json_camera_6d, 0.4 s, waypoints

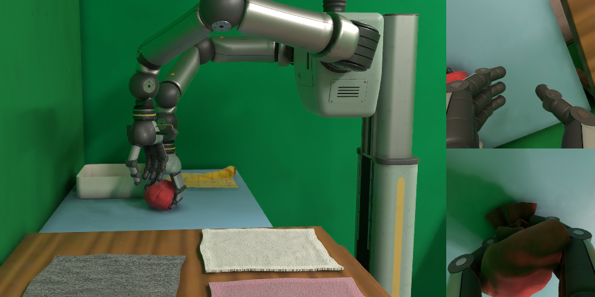R -170 157 1666, -1 99 14, 98 4 -20, 30, tips 0 -27 145, 23 21 146, 0 21 146, -23 22 147. L -201 72 1454, -1 99 15, -50 12 -86, 41, tips 0 30 145, 23 -28 146, 0 -29 147, -23 -28 146. Base. Camera 425, 0 -99 -15
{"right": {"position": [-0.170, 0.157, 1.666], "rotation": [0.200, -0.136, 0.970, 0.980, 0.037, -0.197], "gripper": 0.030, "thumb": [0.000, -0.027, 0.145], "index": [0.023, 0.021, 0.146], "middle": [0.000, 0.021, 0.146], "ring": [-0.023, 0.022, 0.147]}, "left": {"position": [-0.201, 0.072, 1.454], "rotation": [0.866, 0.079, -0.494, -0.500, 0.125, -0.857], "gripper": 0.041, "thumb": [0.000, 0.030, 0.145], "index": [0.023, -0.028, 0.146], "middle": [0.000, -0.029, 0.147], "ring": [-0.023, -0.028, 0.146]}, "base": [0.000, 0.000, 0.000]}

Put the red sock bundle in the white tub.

{"right": {"position": [-0.170, 0.149, 1.667], "rotation": [0.200, -0.136, 0.970, 0.980, 0.035, -0.197], "gripper": 0.000, "thumb": [0.000, -0.011, 0.139], "index": [0.023, 0.008, 0.144], "middle": [0.000, 0.009, 0.144], "ring": [-0.023, 0.009, 0.143]}, "left": {"position": [-0.202, 0.073, 1.454], "rotation": [0.866, 0.079, -0.494, -0.500, 0.125, -0.857], "gripper": 0.041, "thumb": [0.000, 0.030, 0.145], "index": [0.023, -0.029, 0.147], "middle": [0.000, -0.028, 0.147], "ring": [-0.023, -0.028, 0.146]}, "base": [0.000, 0.000, 0.000]}
